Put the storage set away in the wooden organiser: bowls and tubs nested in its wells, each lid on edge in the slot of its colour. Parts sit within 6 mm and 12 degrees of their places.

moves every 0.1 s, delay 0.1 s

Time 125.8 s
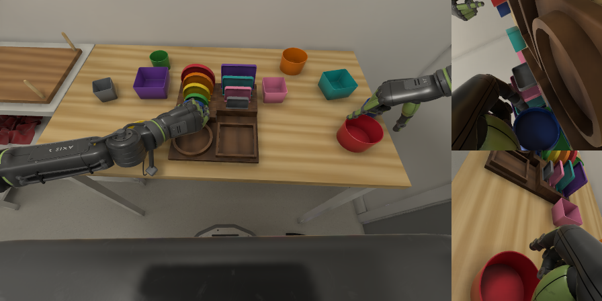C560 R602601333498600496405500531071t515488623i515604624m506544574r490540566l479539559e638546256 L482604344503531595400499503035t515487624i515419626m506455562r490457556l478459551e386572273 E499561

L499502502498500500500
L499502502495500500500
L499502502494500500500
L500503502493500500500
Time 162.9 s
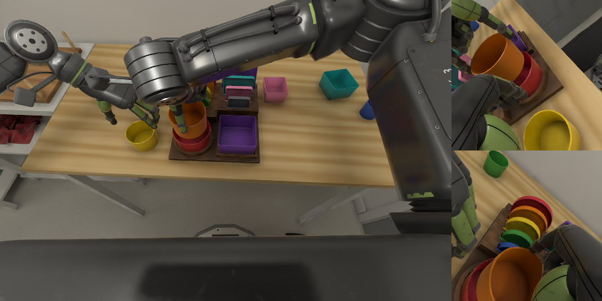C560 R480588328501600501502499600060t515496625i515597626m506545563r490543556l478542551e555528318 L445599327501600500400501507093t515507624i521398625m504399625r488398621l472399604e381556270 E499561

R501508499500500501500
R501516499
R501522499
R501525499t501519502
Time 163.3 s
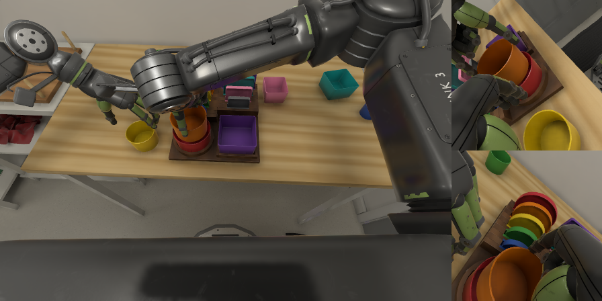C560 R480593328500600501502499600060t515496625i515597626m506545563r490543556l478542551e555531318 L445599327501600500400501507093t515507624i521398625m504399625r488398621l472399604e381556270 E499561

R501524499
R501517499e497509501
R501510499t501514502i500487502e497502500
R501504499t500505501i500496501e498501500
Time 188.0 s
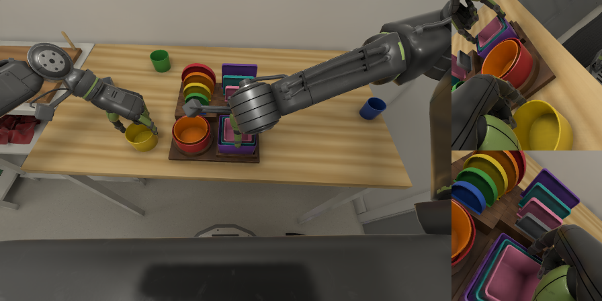C560 R512602327499600500503500600057t515498625i515596625m506543574r490540566l479539560e586534315 L445610328501600500400501507051t515499624i515408625m506456575r490460566l479461560e381559270 E499561

R502498500 L501498499m500500497r500500497
R504492500 L501493499t501483500i501516500m500500497r500500497l501499497
R509486501500499500500t500504500i500494500e510488494 L503485499m500500497
R526484505500498501500e530489485 L508473498m500500497r500500497
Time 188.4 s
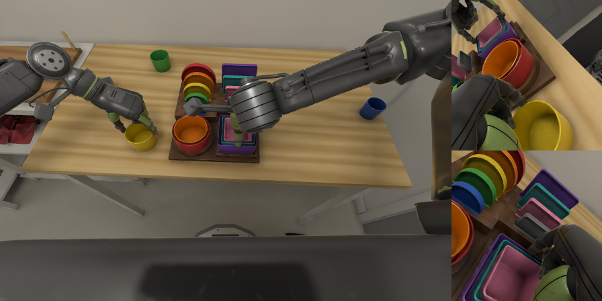C560 R513601327499600500503500600057t515498625i515596625m506543574r490540566l479539560e586533315 L445609328501600500400501507050t515498625i515409626m506456571r490460562l479461557e381559270 E499561

R544487509500497501500i500495500e549494474 L515463498m500500497r500500497l500500498
R557493513500497500500t500503500e561498464 L528458499500499500500
R562499514500497500500t500503500i500495500e561505456 L539462498t500484500m500500497r500499497l500500498
R562501515500496500500i500499500e556509451 L548472498500499500500
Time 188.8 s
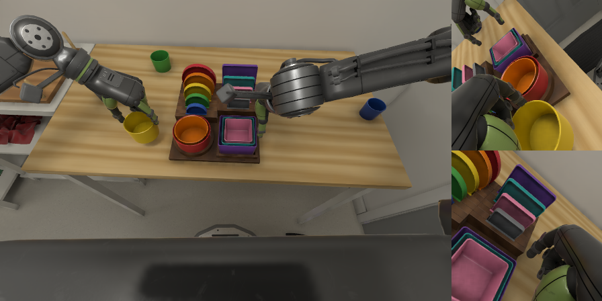C560 R529596332499600500499500600049t515502625i515590625m506543574r490540566l479539560e606530305 L451595328501600500400501506050t516498625i515409626m506456567r490460559l479460554e383556273 E499561

R562502515500496500500t500503500i500496500e550510447 L552483498500499500500m500500497l500499498
R562502516501496500500t500501500i500502500e542511446 L550494499500498500500
R563501516501496500500e533512448 L545500499m500499498r499499499
R562502515500496500500t500499500 L532503499
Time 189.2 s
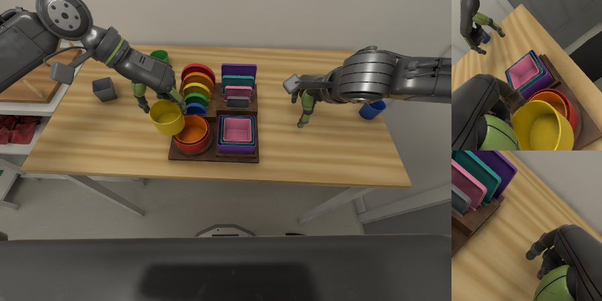C560 R555597339499600500493500600045t515505625i515587625m506543574r490540566l479539560e627534283 L472587328500600500400500504050t515498625i515410626m506456564r490459557l478459552e390555286 E499561

R562502515500497500500 L519503499
R562501515500497499500 L508501499r500498499l500499499
R561501515501496499500
R561501516501496500500 L498499499
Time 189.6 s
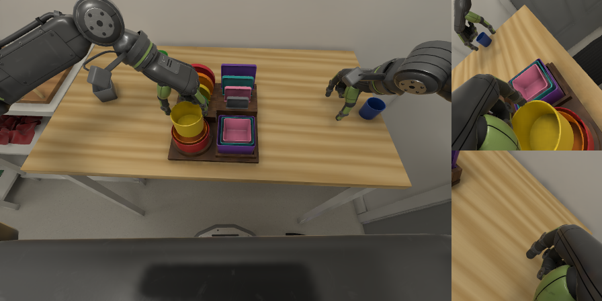C560 R582599347499600500488500599047t515504625i515589625m506543574r490540566l479539560e636540265 L482589328500600500400500504050t515498625i515410626m506455563r490458556l478459551e395556292 E499561

R561501515500496500500
R558501515500496499500
R553501513501496499500
R538500509501497499500 L499499499
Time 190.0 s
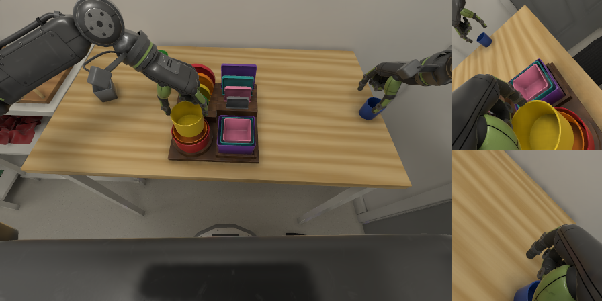C560 R608600355498600500483500598047t515504625i515589625m506543574r490540566l479539560e638542259 L481589328501600500400501504050t515498625i515410626m506455563r490457556l478458550e395556292 E499561

R523499505e498497504
R509499502500499499500
R502498500
hold
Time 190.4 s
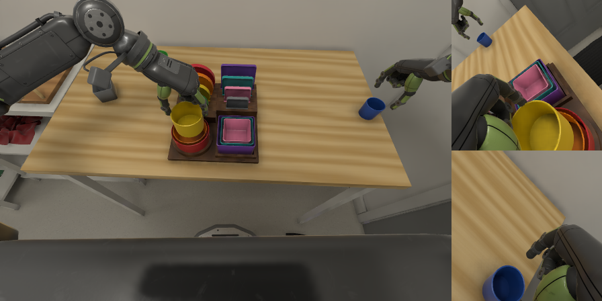C560 R620600358499600501480499598047t515504625i515589625m506543574r490540566l479539560e637542259 L481589328501600500400501504050t515498625i515410626m506455563r490457556l478458550e395556292 E499561

hold
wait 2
R498498499 L498499499
R497498499
L498499499
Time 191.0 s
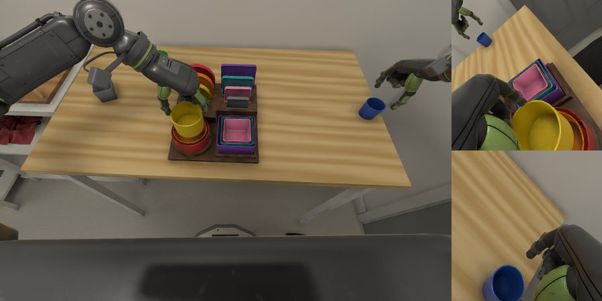C560 R620600358499600500480499598047t515504625i515589625m506543574r490540566l479539560e638542259 L481589328501600500400501504050t515498625i515410626m506455563r490457556l478458550e395556292 E499561

hold
hold
L498505499
L498514499500499499500
L498524499
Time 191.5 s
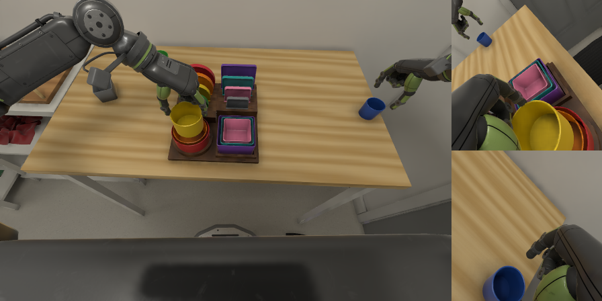C560 R620600358499600500480499598047t515504625i515589625m506543574r490540566l479539560e637542260 L481590328501600500400501504050t515498625i515410626m506455563r490457556l478458550e395556291 E499561

L498530499e499511496
L499526499e499508497
L499517500t500487500i500512500
L499508500t500496500i500504500
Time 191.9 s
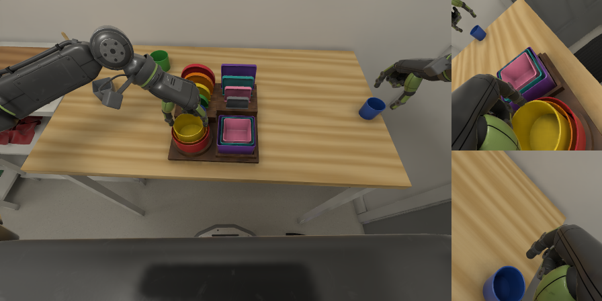C560 R620600358499600500480500598047t515504625i515589625m506543574r490540566l479539560e638542260 L481601328501600500400502503050t515498625i515410626m506455563r490457556l478458550e394560290 E499561

Lt500501500i500499500
Lt500503500i500497500
Lt500504500i500496500
hold
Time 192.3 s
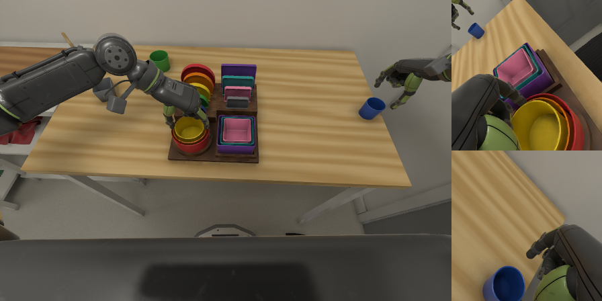C560 R620600358499600500480499598047t515504625i515589625m506543574r490540566l479539560e638542260 L481603328501600500400501503054t515500625i515407626m506455563r490457556l478458550e394561289 E499561

hold
Lt500502500i500498500m500501505r500502504l501502504
Li500498500m500502507l501503504
Li500498500m500502508r500502507l500501504
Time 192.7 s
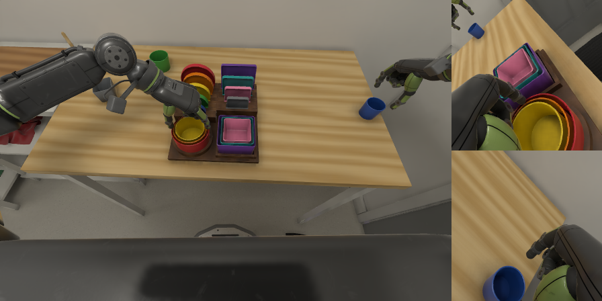C560 R620600358499600500480499598047t515504625i515589625m506543574r490540566l479539560e638542260 L481603328502600500400502503059t515504624i515403626m506456565r490458558l478459552e394561289 E499561

Lt500501500m500500506l500501502
Li500499500m500499504r500500502l500500502
Lr500500502
Lm500500502r500500502l501500502
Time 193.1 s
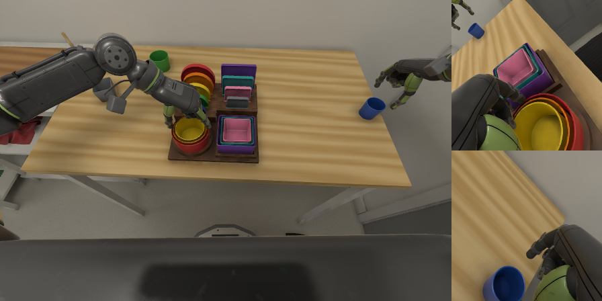C560 R620600358499600500480499598047t515504625i515589625m506543574r490540566l479539560e638542260 L481603328502600500400502503061t515505624i515401625m506456573r490459563l478461556e394561289 E499561

Lm500500501r500501503
L499498499r500500502l500500502
L499491500501499500500l500500502
L497483504501497500500t500496500i500503500r500500501l500500502
L492475516500490499500t500495501i500505501r500501500
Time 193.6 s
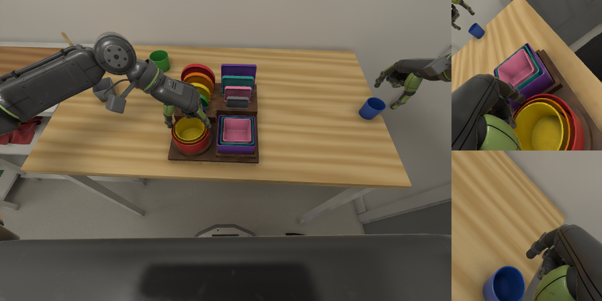C560 R620600358499600500480499598047t515504625i515589625m506543574r490540566l479539560e638542259 L481602328501600500400501502061t515505624i515401625m506457574r490459566l478461558e394561289 E499561

L486470528500482499500t500497500i500503500
L481471539500475500500t500495501i500505501m500500499r500500499
L478478545500471500500t500501499i500499499m500499500r500499500
L478485548500470500500t500496500i500503500m500500499
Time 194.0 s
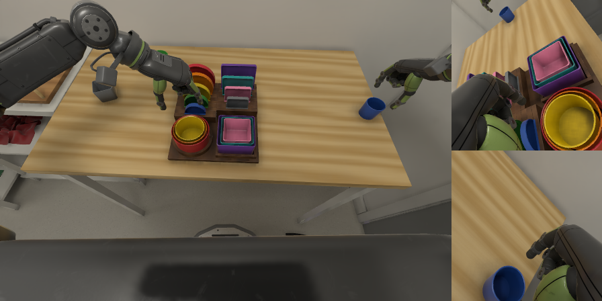C560 R620600358499600500480499598047t515504625i515589625m506543574r490540566l479539560e638542260 L475591340502600501402502478054t515501625i515406626m506457574r490460566l478461559e393556290 E499561

L478490548500470500500t500503499i500497499m500500501r500500501e504489506
L478495548501470500500t500502500i500498500
L477498548501470500500
L478501548500469500500
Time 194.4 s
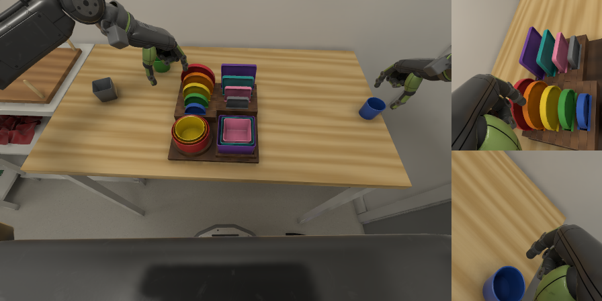C560 R620600358499600500480499598047t515504625i515589625m506543574r490540566l479539560e638542259 L466586361501600501422502438055t515501625i515405626m506456574r490460566l478461560e395551292 E499561

L478503549500469501500
L478506549501470501500
L478510548501470501500
L477515548500469501500e529499520
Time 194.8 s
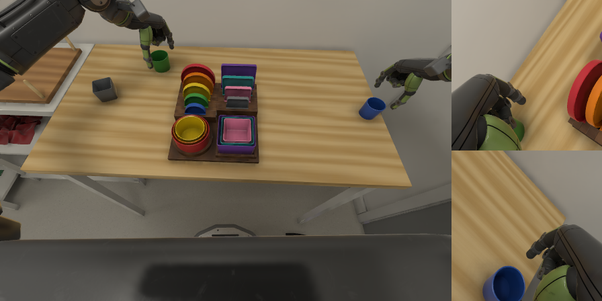C560 R620600358499600500480499598047t515504625i515589625m506543574r490540566l479539560e638542259 L456587382501600500457501410056t515502625i515404626m506456575r490460566l478461560e401550298 E499561

L478518548501470501500e534498521
L479520545501472501500
L481521541501474500500
L486517529501481500500
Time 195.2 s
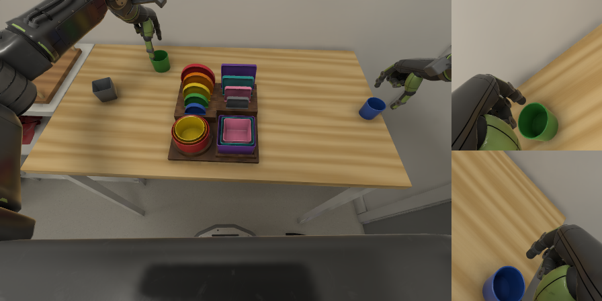C560 R620600358499600500480499598047t515504625i515589625m506543574r490540566l479539560e638542259 L445596404500600500504500400056t515502625i515404626m506456575r490460566l478461560e420550309 E499561

L491512518501488501500
L495506508501494501500
hold
hold
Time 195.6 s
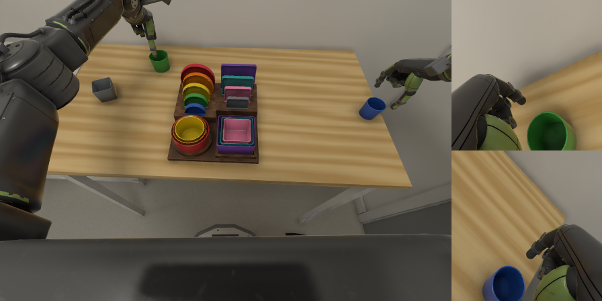C560 R620600358499600500480499598047t515504625i515589625m506543574r490540566l479539560e637542259 L442601411500600500520500402056t515502625i515404626m506456575r490460566l478461560e428551312 E499561

hold
hold
hold
hold
L500499498
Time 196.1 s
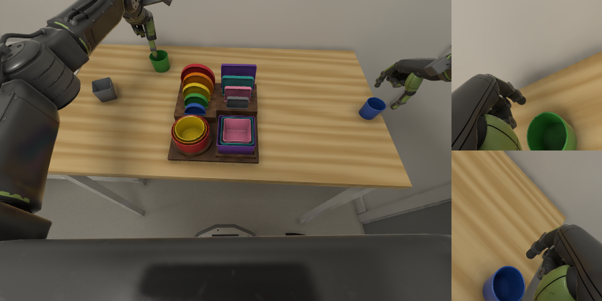C560 R620600358499600500480499598047t515504625i515589625m506543574r490540566l479539560e638542259 L442601411500600501520501402056t515502625i515404626m506456575r490460566l478461560e428551312 E499561

hold
hold
hold
L499504499
L499509499
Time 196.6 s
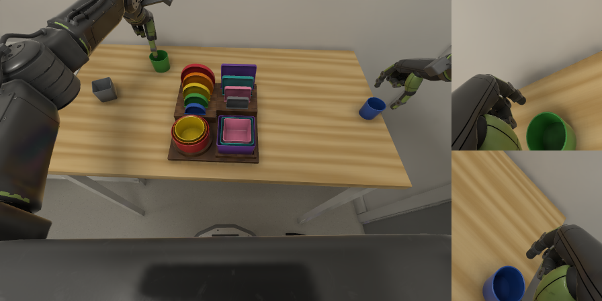C560 R620600358499600500480499598047t515504625i515589625m506543574r490540566l479539560e638542259 L442601411500600501520501402056t515502625i515404626m506456575r490460566l478461560e428551312 E499561

L499515499
L499518499
L499516499
L498511499t500495500i500505500
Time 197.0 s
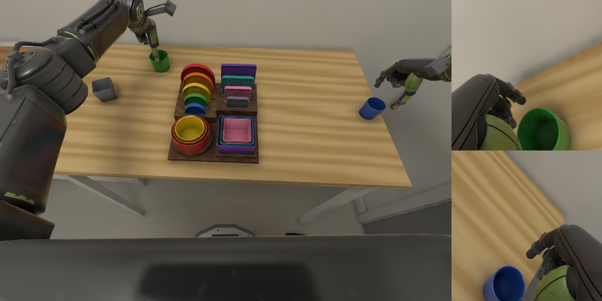C560 R620600358499600500480499598047t515504625i515589625m506543574r490540566l479539560e638542259 L442608412500600501519501402056t515502625i515404626m506456575r490460566l478461560e430554312 E499561

L499506498500500500500t500489500i500511500
L499503498
Lt500490500i500510500
Lt500499500i500501500
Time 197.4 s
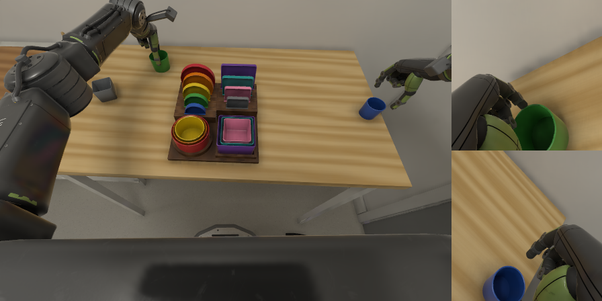C560 R620600358499600500480499598047t515504625i515589625m506543574r490540566l479539560e638542259 L442611412500600500520500402043t515493625i515414626m506456575r490460566l478461560e431556312 E499561

Lt500493500i501507500m500500498r500500498l501500498
Lt500487499i501514499m500500497r500500497
L500497498t500484499i501516499m500500497l501500497
L500491496t501482498i501518498m500500497r500500497
L501483493m500500497r500500497l501500498
L504476483m500500497r500500497l500500498
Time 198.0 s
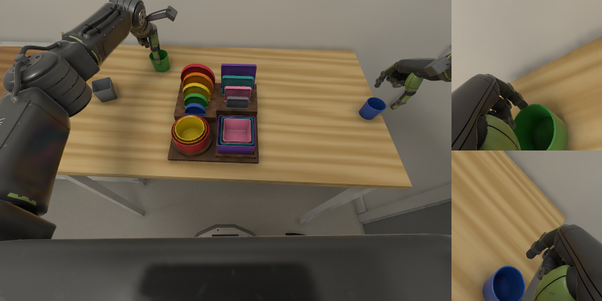C560 R620600358499600500480499598047t515504625i515589625m506543574r490540566l479539560e637542259 L442610411500600500519500402041t515492625i515415625m506456571r490460563l479461557e430555312 E499561

L508473472m500500497r500500497l500500498e464488488
L510473461
L514476452499500500500t501482499m500500497r500499497l500499498
L517478447
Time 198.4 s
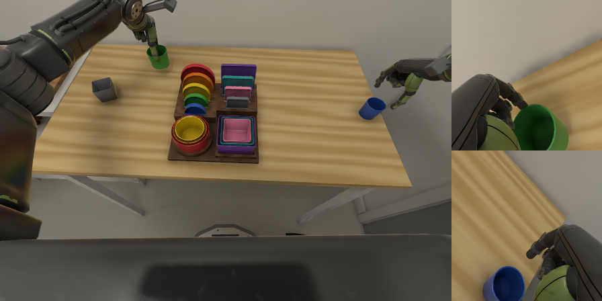C560 R620600358499600500480499598047t515504625i515589625m506543574r490540566l479539560e638542259 L446599401499600501520501402041t515492624i515416625m506456568r490460560l479461554e415551307 E499561

L520479444m500500497l500499498
L521481441499499500500m500500497r499499498l500499498e478490486
Re499498502 L522483440
L524487440
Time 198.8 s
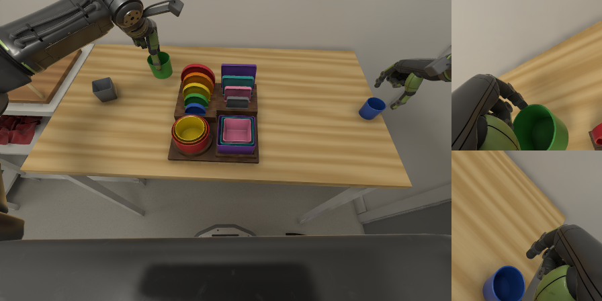C560 R620600358499600500480500598047t515504625i515589625m506543574r490540566l479539560e638542259 L455590378499600502520502402041t515492624i515416625m506456564r490459557l478459552e403547300 E499561

L526491441m500499499r500498499l500499499
L527497442499499500500
L529499442
L529502444499499500500
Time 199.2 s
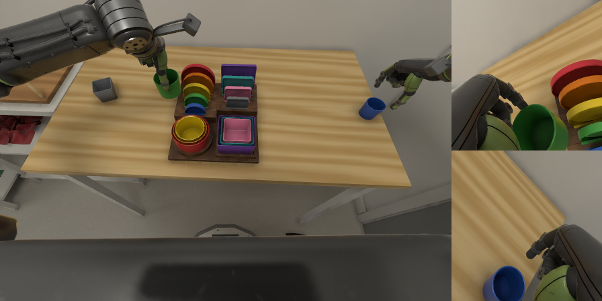C560 R620600358499600500480499598047t515504625i515589625m506543574r490540566l479539560e638541260 L466587354499600502521502402041t515492624i515416625m506455562r490457556l478458551e400546298 E499561

L527505447e519502513
L523506455e519492513
L516504469e515487509
L509502482e509487506
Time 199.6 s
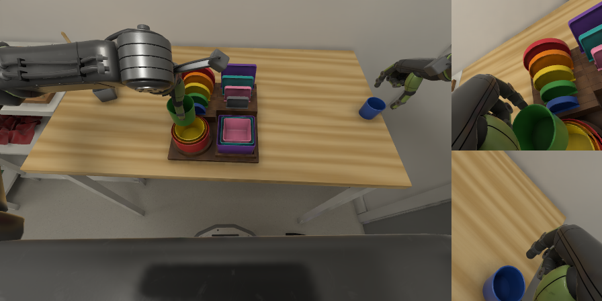C560 R620600358499600500480500598047t515504625i515589625m506543574r490540566l479539560e637541260 L478588332499600502522502403041t515492624i515416625m506455562r490457556l478458551e406545302 E499561

hold
hold
L499498499
hold
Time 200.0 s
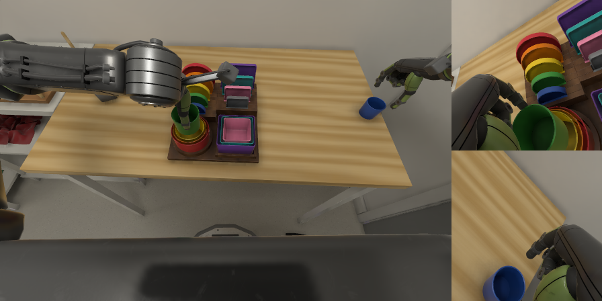C560 R620600358499600500480499598047t515504625i515589625m506543574r490540566l479539560e637541260 L480589328500600501522501402041t515492624i515416625m506455562r490457556l478458551e408542304 E499561

L500502499500499500500
L500507500500499499500
L500516501
L499525500
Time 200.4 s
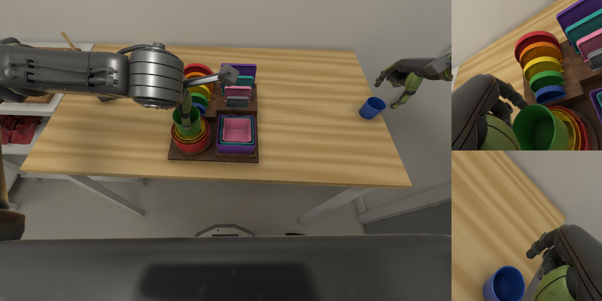C560 R620600358499600500480499598047t515504625i515589625m506543574r490540566l479539560e637541260 L481591328500600501523501403041t515492624i515416625m506455562r490457556l478458551e409543304 E499561

L499527499
L499521499
L499512499t501490500i501510500
Lt500499500i500501500
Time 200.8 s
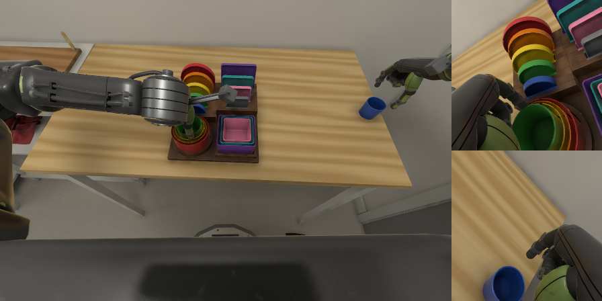C560 R620600358499600500480499598047t515504625i515589625m506543574r490540566l479539560e637541260 L481601328500600501523501403041t515492624i515416625m506455562r490457556l478458551e409549304 E499561

L499500499t500502500i500498500
Lt500504500i500496500
Lt500507500i500492500m500501502r500501502l500501501
Lm500501506r500502504l500501503
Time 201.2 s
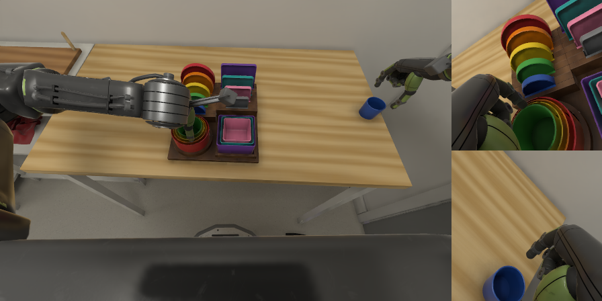C560 R620600358499600500480499598047t515504625i515589625m506543574r490540566l479539560e637541260 L481602328500600501523501403046t515495625i515413625m506455562r490457556l478458551e409550304 E499561

Lt500503500i500496500m500500507r500501503l501502506
Lm500500506r500501506l501501504
Lm500500506
Ll501502503
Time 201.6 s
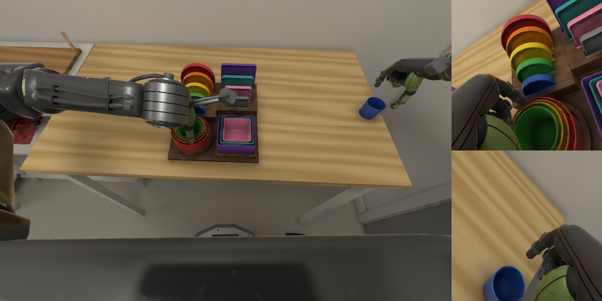C560 R620600358499600500480499598047t515504625i515589625m506543574r490540566l479539560e637541260 L481602328500600501523501403053t515500625i515407625m506456570r490459561l478460556e409550304 E499561

Lm500500503r500500502
Lr500500502
Lm500500501r500500502l500500501
Ll500499501
hold
L499499500
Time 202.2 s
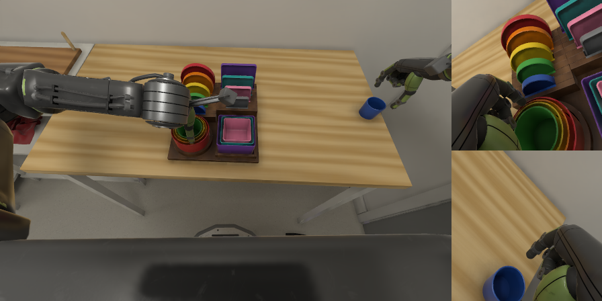C560 R620600358499600500480499598047t515504625i515589625m506543574r490540566l479539560e637541260 L481602328500600501523501403053t515500625i515407625m506456574r490459565l479461559e409550304 E499561

hold
hold
hold
R499503499
R499508500
